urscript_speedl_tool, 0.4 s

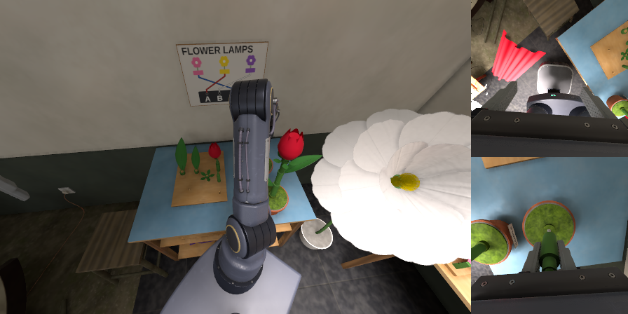R 134 579 583, -1 100 0, -4 0 100, 27. L -440 267 95, 0 100 0, 57 0 82, 110. Base. Head -55 48. Camera 804, 0 75 66, 100 0 0

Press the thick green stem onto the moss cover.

speedl(in_tool([-0.010, -0.001, 0.048, 0.01, -0.02, -0.14]), a=5) # right
rq_move(223) # right
speedl(in_tool([0.000, 0.000, 0.000, 0.00, 0.00, 0.00]), a=5) # left
rq_move(0) # left
set_base([0.000, 0.000, 0.000])
set_head([0.00, 0.00])
